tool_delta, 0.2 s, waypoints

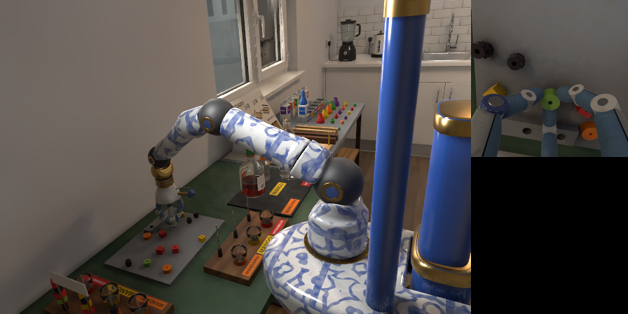R -287 666 1035, 0 100 1, -69 1 -73, 18, tips 0 -17 147, 16 9 146, -14 8 146. Base. Camera 707, -4 39 92, 100 9 0

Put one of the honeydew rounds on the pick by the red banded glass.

R551454454500501501486t500504499i495497498m505497498 B500500500
